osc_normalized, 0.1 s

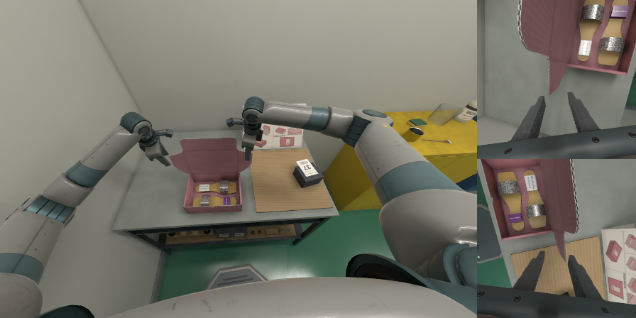R 626 -131 270, 13 -1 -99, 91 -39 13, 51. L 668 264 246, 25 -1 -97, -95 -20 -24, 49. Base. Head -8 50. Camera 133 -10 834, 63 -9 -77, -14 -99 0

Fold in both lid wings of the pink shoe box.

[0.020, 0.014, -0.048, -0.005, 0.043, 0.077, 0.21, 0.013, -0.047, -0.030, 0.011, 0.067, -0.068, 0.24, 0.000, 0.000, 0.000, 0.000, 0.000]
